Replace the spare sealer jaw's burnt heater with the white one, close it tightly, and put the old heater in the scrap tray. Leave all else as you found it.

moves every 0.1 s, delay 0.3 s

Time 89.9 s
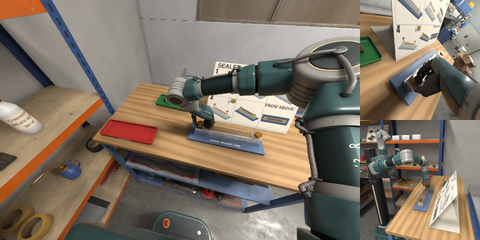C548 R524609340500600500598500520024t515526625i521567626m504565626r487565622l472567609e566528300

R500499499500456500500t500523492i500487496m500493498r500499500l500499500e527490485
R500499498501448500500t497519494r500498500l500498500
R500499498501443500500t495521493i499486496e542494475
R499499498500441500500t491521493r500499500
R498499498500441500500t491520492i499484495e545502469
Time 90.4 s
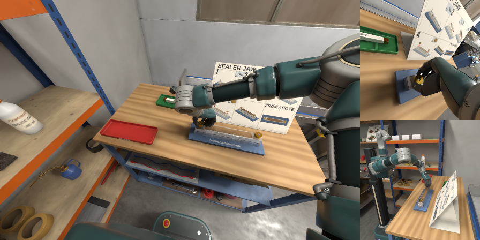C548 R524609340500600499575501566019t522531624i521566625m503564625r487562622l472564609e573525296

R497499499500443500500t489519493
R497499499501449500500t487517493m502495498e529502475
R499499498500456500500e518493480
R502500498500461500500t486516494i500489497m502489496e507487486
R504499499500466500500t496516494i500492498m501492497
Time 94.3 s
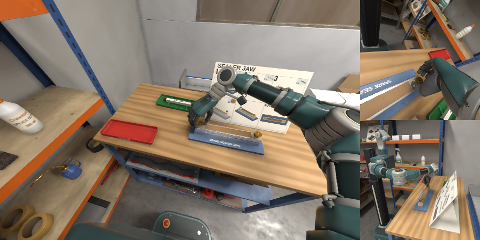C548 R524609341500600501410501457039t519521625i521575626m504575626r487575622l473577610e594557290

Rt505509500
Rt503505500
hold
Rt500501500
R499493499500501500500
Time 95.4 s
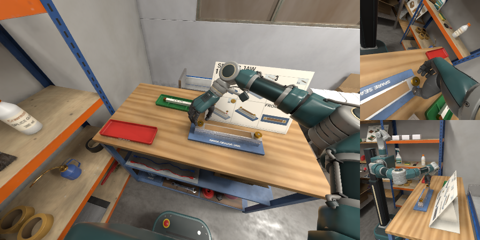C548 R524603340500600500407500464042t515518625i521575626m504575626r487576622l472578609e596555288

R498488499500547501500e515474478
R498490499500545501500e508469483
R497491500500543501500
R497493499500542501500
R498496499500543500500e496488501
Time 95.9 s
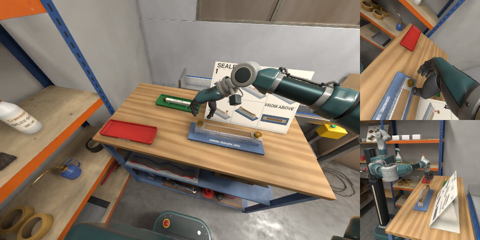C548 R524594340500600500408500539042t515518625i521576626m504575626r487576622l472578609e606543277

R499497499500543500500e491493508
R498499500501545500500
R498499501501547500500
R498503500500548500500
R498504500500548500500e466489527
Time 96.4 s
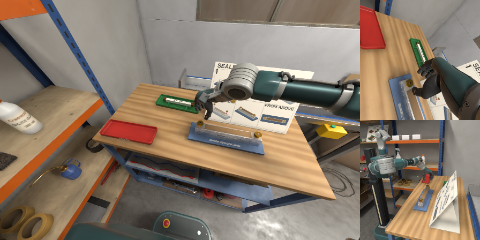C548 R524592340500600499458500591042t515518625i521576626m504575626r487576622l472578609e605533275

R499507500500548500500e462491528
R498509500500548499500e458491528
R499512500499548499500e458496527
R498513500499548500500e459502525
R499514499499547500500e462504521
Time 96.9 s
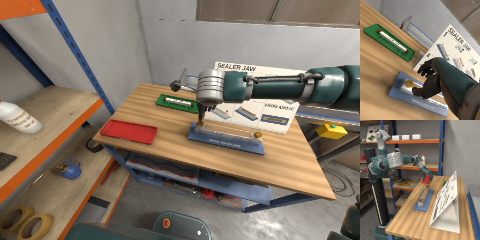C548 R523593341499600501538500593042t515518625i521576626m504575626r487576622l472578609e591527287

R499513499499545500500e466507518
R499510499500536499500
R498509499500526500500
R499505499500515500500
hold
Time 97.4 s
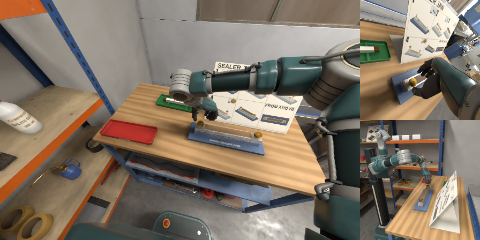C548 R523599341499600500593500536042t515518625i521576626m504575626r487576622l472578609e572528297

hold
hold
hold
hold
hold
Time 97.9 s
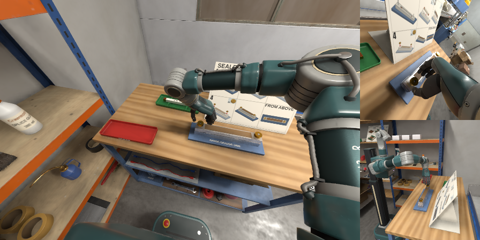C548 R523602341500600500599500512042t515518625i521576626m504575626r487576622l472578609e568531300

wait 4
R501507498t500501500i500499500m500499500r500497500l500496500
R502514498t501508499i500496499m500497499
R501518498t500503500i500497500l500498500
R499515499t500507499i500496499m500497499l500499500
R499509499t501514497i500492499m500495499
R499503500t500499500i500499500m500500501
Ri500502501m500501501
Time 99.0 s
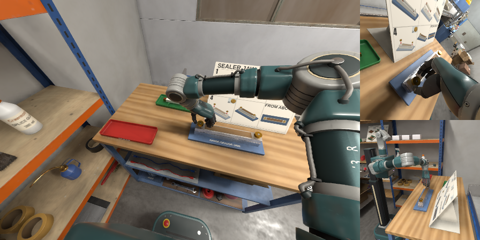C548 R524607340500600500599500512035t515523624i521572625m504573625r487573622l472575609e569533300

R500500499t499493501
Rt500496501
Rt500505500i500494500m500494500r500494500l500494500
Rt500513500i500488500m500488500r500488500l500488500
R499499499500499500500t500513500i500488500m500487500r500487500l500488500
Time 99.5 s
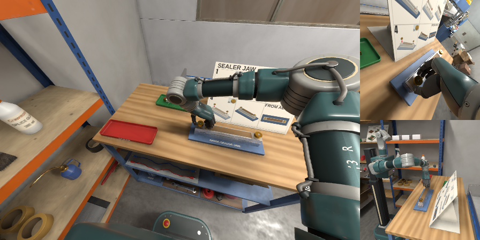C548 R524609340500600500599500512035t515522624i521572626m504572626r487573622l472574609e568535301

Rt500505499i500498499m500500499r500495500l500495500
Rt502521492i499490495m500499497
Rt503532486i499485493m500496496
R499500500500498499500t503532486i499483494m500494497
R500499500500496499500t504534485i499480493m500493497
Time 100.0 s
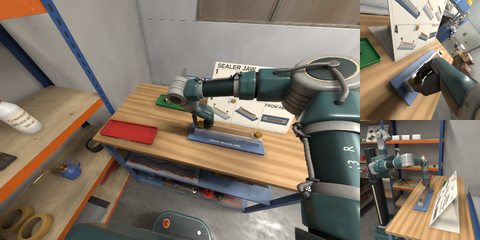C548 R524609340500600500599500513023t515526625i521566626m504564626r487561622l472563609e569535301

R500499499500494500500t504536483i499477492m501491497
R501499499500493500500t504537481i499475490m501491496
R501499499500489500500
R501499499500484500500e508493495
R501499500501477500500
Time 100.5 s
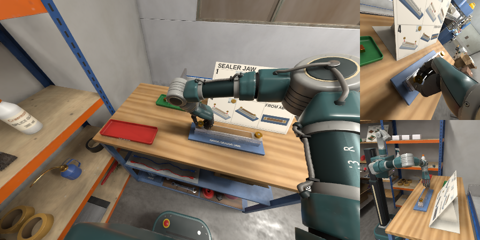C548 R524609340500600500598500519020t516530624i521567625m504564624r487562622l472564609e569535301

R501499500501470500500
R501499500500460500500t498536482m501491497
R501498499500450500500e535491479
R500498499500443500500
R500498498501440500500t491534483e546497468
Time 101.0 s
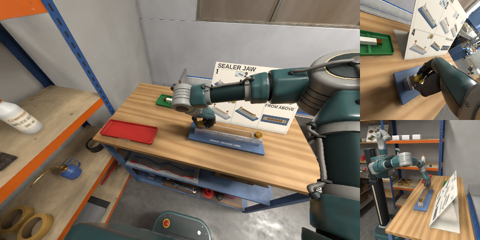C548 R524609340500600500580501560018t523532623i520566625m503564624r487562622l472564609e577531297

R498498498501439500500t485532484i501474490m501495498
R498498497500440500500t491534482i500474491m502490497r500496500l500496500e541503466
R502499495500446500500t492520489r500495500e530498471
R505499495500456500500e519492478
R503499495500463500500t494512494i501478491m501487495r500497500l500497500e510493486
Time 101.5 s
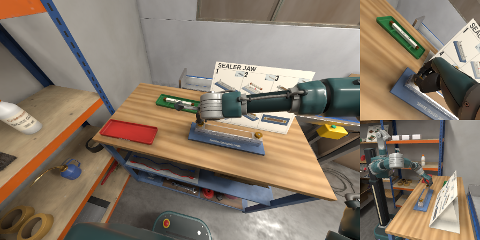C548 R523609340500600500503500600000t528551616i520561624m503564624r487562622l472564609e593530285

R502500495500466500500t494510495r500497500l500497500e507498491
R502500495500468500500t495507497i503477492e508508495
R502500495500469500500t495504498i505479493m500491496e512526498
R501500495499469500500t494499501i503481494m500493497e514544501
R500501494499467500500t492495503i499482494m500493498r500497500l501497500e511553504
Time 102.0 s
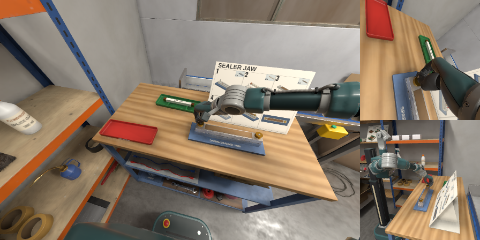C549 R524608340500600500436500577000t524560614i515562625m504560625r487556622l472558609e602527276

R501501494499461499500t492490506i499485496m501495499e503558509
R501501494499454499500t492487507i501486497m501497499e493553515
R501502494498448499500t493484508i500488497m501498499e480539524
R501502493498443499500t494482508i499489497m501500499e470523530
R503504496499446499500t496483507e466513531
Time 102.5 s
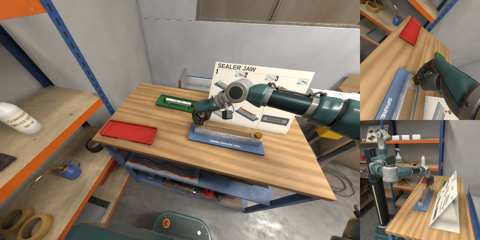C549 R524608341500600502404500529000t523559614i521565627m503557625r487553622l473555609e606546277

R504505497499454499500t498484507i500492498e467505528
R505506499499470499500m500499500e477503518
R504506500499485498500t500490505i500492498m500498500e488503508
R504506500499496498500
Rt500488505i500493498
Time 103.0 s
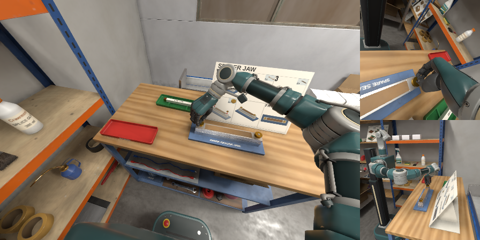C548 R524607340498600501415499447000t515552618i521561626m504558625r487552622l473554609e594557291

Rt500487505i500494498m500499500
hold
Rt500486506i499495499
hold
Rt500485506
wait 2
R500500500500500500500m501500500
hold
Ri500496499
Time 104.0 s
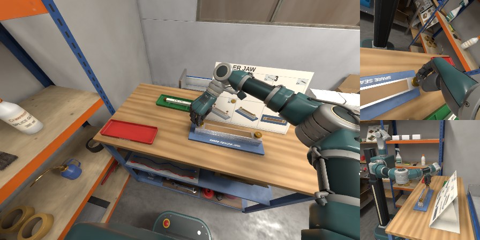C548 R524607341499600500419499441000t515552619i521562627m504558625r487552622l473554609e591557293

R500502499
hold
R499500499500500500500
Ri500497499m499500500
hold
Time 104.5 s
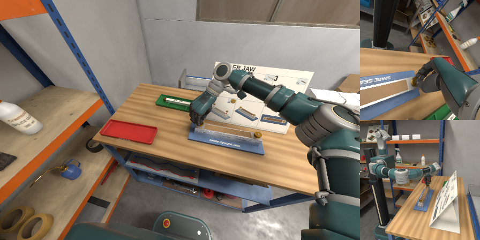C548 R523606340498600500419499441001t515543622i521560626m505558625r487552622l473554609e590557293

Ri500499499r500504500l499502500
R499500499500500500500r500507500l500507500
hold
hold
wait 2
R502504500500500498500t499492501i500504500m500503500r500503500l499503500
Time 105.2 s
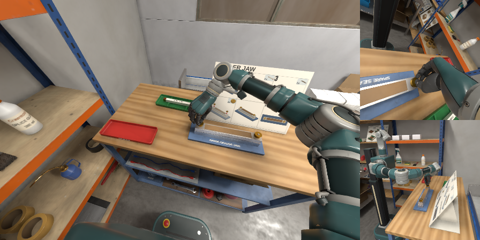C548 R522606340497600500419498441001t516541623i521557625m504558625r487558622l473560609e590557293

R505508500t499484502i500511501m500511500r500511500l499510501
R505509500500500498500t500477502i500516501m500516500l500512501
Rt500474503i500514500m500514500r500512500l500512500
Rt501470504r500508500l501508499
Rt502466505l500505499
Rt502462505
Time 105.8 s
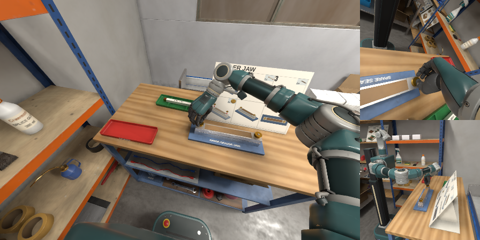C548 R524607340499600501419499441010t514542620i521567626m504568625r487568622l472570610e591558293

Rt502459504
Rt503455503
Rt503453502
Rt503452502
R510507503t504453501
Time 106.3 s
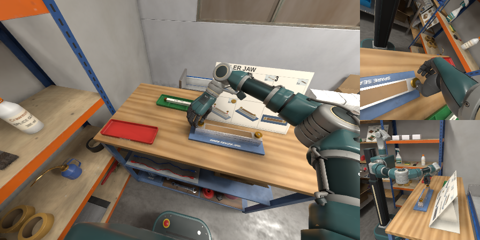C548 R523607340499600500420499441023t515537620i521575625m504575625r487575622l472578609e591558294

Rt504453500
Rt505454500
Rt506455500
Rt507457500
Rt507458501
Rt508460501
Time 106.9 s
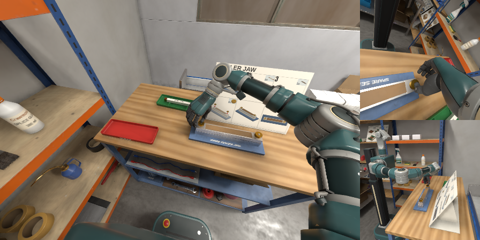C548 R523607340498600500420499440028t515532622i521575625m504575625r487575622l472578609e591558294

Rt508461501
Rt508462501
Rt507462501
Rt506463502
Rt506463502
Rt506464502
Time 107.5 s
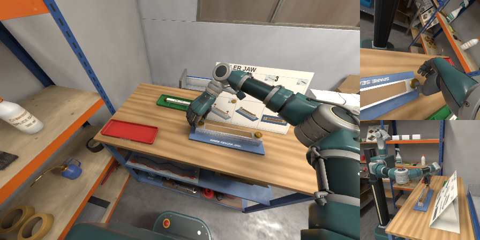C548 R523607340498600501420499440026t516534621i521575625m504575625r487575622l472578609e591558294

Rt505465503
Rt504465503
Rt502486501
R497497498500501500500t498510501
R496487497500503499500t498515501
R497479498500507499500t496513501
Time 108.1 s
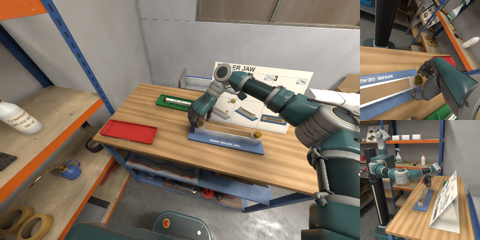C548 R525609340500600500419500441056t520504623i521575625m504576625r487576622l472578609e590558293

R499481499500520500500t497507500
R499489500500534500500e525493481
R499496499500543500500e528491476
R498498499501545501500e528488473
R498500499501546501500
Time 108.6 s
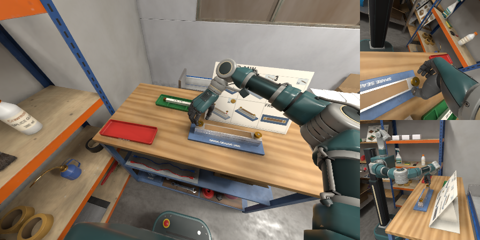C548 R524603340500600500412500452043t516517625i521575625m504576625r487576622l472578609e593556290

R498500500501546501500
R497499499500544501500
R497500499500542501500
R498499499500541501500
R498500499500541500500
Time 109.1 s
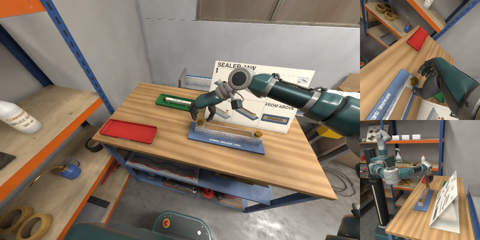C548 R524601341500600500404500526042t515518624i521575625m504576625r487576622l472578609e605548279

R498500499500541500500e497496504
R498500500501543500500
R499500501501546500500
R498500501501546500500
R498499500500546500500
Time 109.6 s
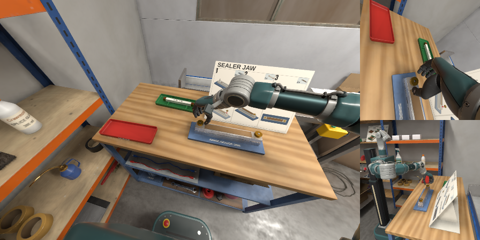C548 R524601340500600499444501583042t515518624i521575625m504576625r487576622l472578609e607541276

R498500500500546500500e469495528
R499500500500547500500e464490528
R499500500500546499500e461488527
R499499500499546499500
R498500499499546499500e460489522
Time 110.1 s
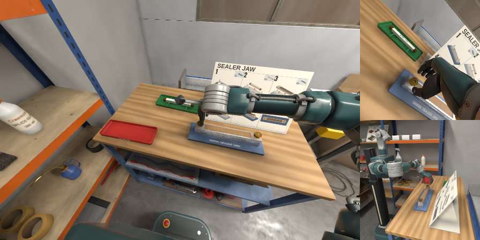C548 R523602341499600500520500598042t515518624i521575625m504576625r487576622l472578609e597541286

R498501498499546500500e457477517
R499499499499544500500e456466511
R499498499499539500500e464476508
R499499500500530500500
R499500499500519500500
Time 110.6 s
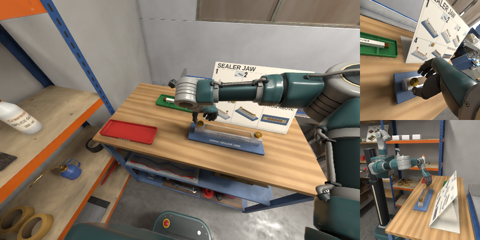C548 R523602341499600501584500555042t515518624i521575625m504576625r487576622l472578609e578534297

R499500499499509500500
hold
hold
hold
hold
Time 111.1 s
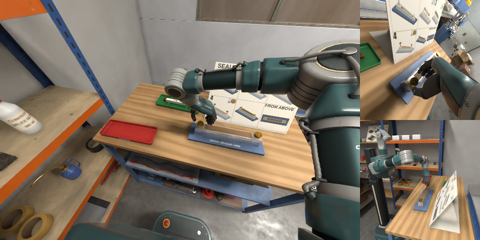C548 R523602341500600500599500512042t515518624i521575625m504576625r487576622l472578609e567529300

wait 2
R500507499t500503500i500496500m500496500r500497499l500497500
R501514499t500510498i500495499m500497499
R501518499t500501500i500499500m500498500
R500515499t500508499i500496500m500497500r500499500
R499509499t501519495i500490498m500494499l500499500
Rt500503500i500499500m500499500
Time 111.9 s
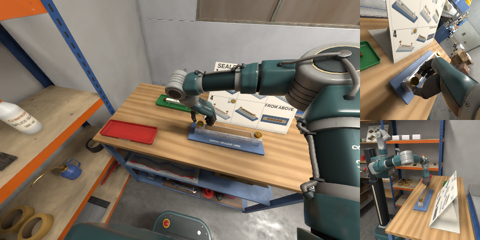C548 R524605341500600500599500512036t515521624i521572625m504573625r487573621l472576609e568531300

Rt499494501i500503501m500502500
Rt499491502i500505501
hold
R499500499t500498500i500501500
Rt501504500i500497500m500498500r500498500l500497500
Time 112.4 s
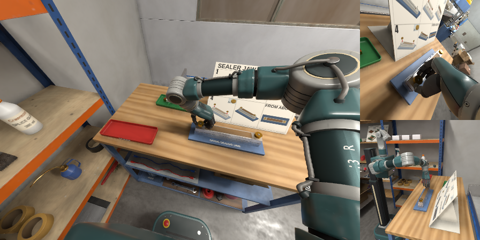C548 R524609340500600500599500512028t515527624i521570625m504570625r487572621l472574609e568533301

Rt501511500i500491500m500492500r500492500l500491500
Rt500513500i500488500m500489500r500489500l500488500
R499500499501499500500t500511500i500489500m500489500r500489500l500492500
Rt501514496i500494498m500500499r500498500l500499500
R499500499500499500500t504534485i499484493m501497497
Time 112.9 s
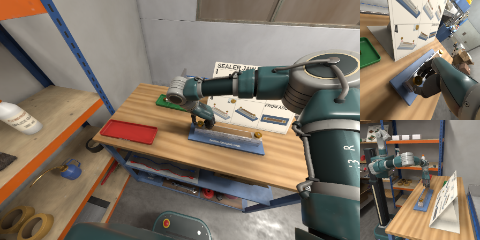C548 R524609340500600500599500512030t515524625i521569625m504570625r487570621l472571609e568533301

Rt507548471i499476488m501492494
R500500500500498499500i498474488m501489495
R501499500500496499500i498472488m501488495
R502498499500493499500t506543474m501487494
R502498498500491500500t502542475i505470488
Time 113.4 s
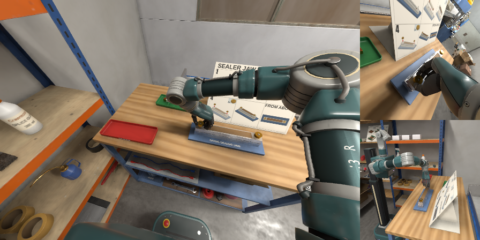C548 R524609340499600500599501514019t516532624i523566625m504566624r487564621l472565609e568533301

R502498498500486500500t498541475i505470487m501488495e507493495
R502498498500481500500
R502498499500474500500
R502498499500466500500t496541475i498473488
R502498498501457500500e530490483
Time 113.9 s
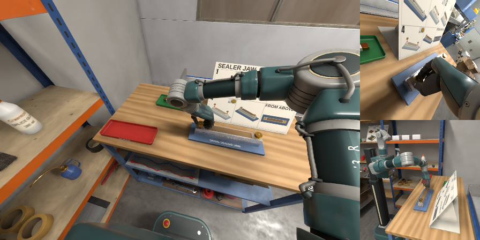C548 R524609340500600500596500527017t523534623i518567625m503564624r487564621l472565609e569532300

R502499498501450499500t499540476i497474489m502486494
R503499498500446499500
R503499498500445499500e545501470
R503499499500444500500
R503499499501446500500e537503469
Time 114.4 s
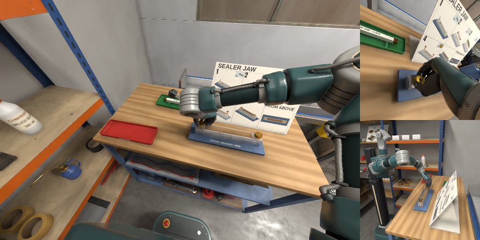C548 R523609340500600500554500584017t517534623i521565625m503567625r487564621l472565609e585528291

R503499500501451500500t501540477m501483493
R502500500501457500500e514493482
R501500501500462500500
R502499501500466500500
R501499502501469500500t504539478m501481492e511514495
